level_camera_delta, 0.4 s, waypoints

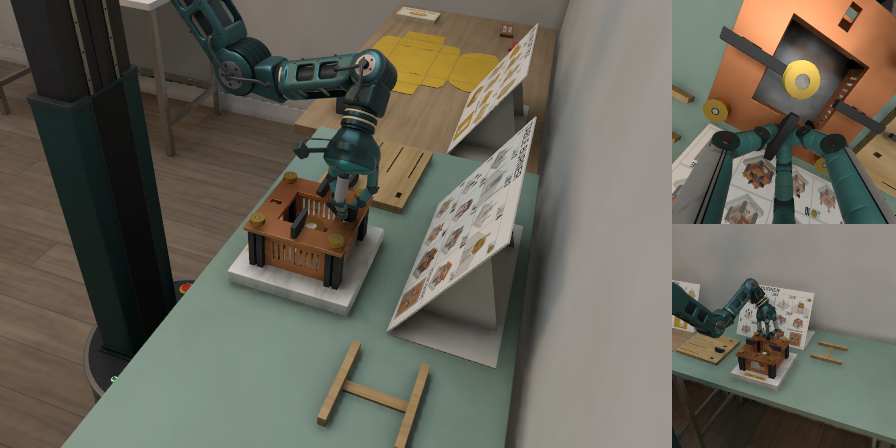R 53 619 837, -4 100 -2, 34 3 94, 5, tips 0 -17 153, 7 4 150, -7 4 150. Base. Camera 768, 3 62 78, 100 -5 0

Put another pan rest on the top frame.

R500508500500500500495t500526484i494486493m507484491 B500500500
